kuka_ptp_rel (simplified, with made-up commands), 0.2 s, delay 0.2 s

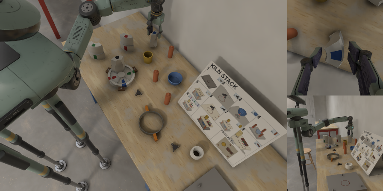R joints -30 104 88 72 -103 -96 -48, 829 -82 925, 0 0 -100, -7 100 0, 57. Torso joints 618. Base. Camera 20 -612 1788, 41 30 -86, 62 -79 1

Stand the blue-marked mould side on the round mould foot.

GRIP(44.6)
